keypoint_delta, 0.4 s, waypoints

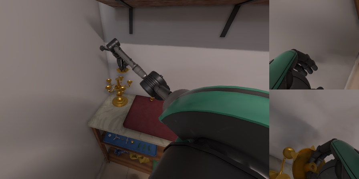R -93 280 683, 3 100 3, 36 -4 93, 16, tips 15 32 124, 23 63 125, 5 62 126, -10 43 55, -22 41 50. L -346 617 -73, -1 100 -5, 68 -4 -73, 39, tips 15 -20 124, 21 -74 125, 4 -74 126, -12 -75 122, -28 -76 109. Base. Head -46 34. Camera 604, 1 57 82, 100 -1 0

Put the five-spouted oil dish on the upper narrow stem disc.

R457502471509499519498500491t504533485i497482493m500480489r500500500l501499501 L500500500t500500500i500500500m500500500r500500500l500500500 B500500500
